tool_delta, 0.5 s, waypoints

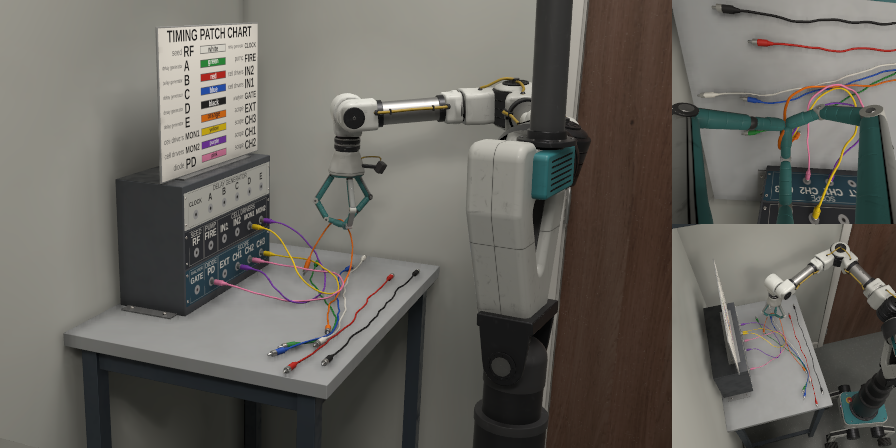R 32 546 1937, -1 100 0, -73 0 -68, 0, tips 0 -5 166, 7 5 169, -3 4 167. Base. Camera 656, 1 26 97, 100 -2 0

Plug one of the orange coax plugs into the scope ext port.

R485488499500501546500t500508496i489493492m507493495 B500500500
